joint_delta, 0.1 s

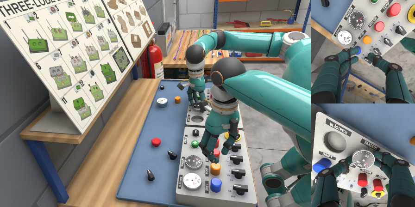R joints 113 41 -67 95 -83 99 -42, 476 -23 900, -7 -4 -100, 52 -85 -1, 48, tips 0 -33 146, 12 32 146, -12 32 147. L joints 128 103 -83 119 -68 95 -97, 410 339 988, 0 0 -100, -79 -62 0, 21, tips 0 20 145, 12 -18 147, -12 -19 147. Torso joints 380. Base. Camera 460 786 1435, 20 -82 -54, -98 -19 -8

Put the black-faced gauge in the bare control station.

R500500500500500499500487t500499500i500501500m500501500 L500500500500500500500501t500500500i500500500m500500500
